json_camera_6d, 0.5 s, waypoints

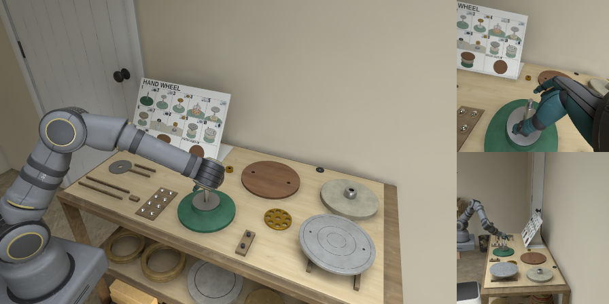R -71 93 887, -45 50 74, 64 -40 66, 50, tips 13 -1 104, 12 85 105, 5 37 57. Base. Camera 701, 2 -84 -55
{"arm": {"position": [-0.071, 0.093, 0.887], "rotation": [-0.623, -0.770, 0.138, 0.638, -0.398, 0.659], "gripper": 0.050, "thumb": [0.013, -0.001, 0.104], "index": [0.012, 0.085, 0.105], "middle": [0.005, 0.037, 0.057]}, "base": [0.000, 0.000, 0.000]}

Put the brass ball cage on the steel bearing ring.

{"arm": {"position": [-0.070, 0.073, 0.875], "rotation": [-0.623, -0.771, 0.135, 0.636, -0.398, 0.660], "gripper": 0.050, "thumb": [0.013, -0.004, 0.104], "index": [0.012, 0.083, 0.105], "middle": [0.005, 0.036, 0.062]}, "base": [0.000, 0.000, 0.000]}
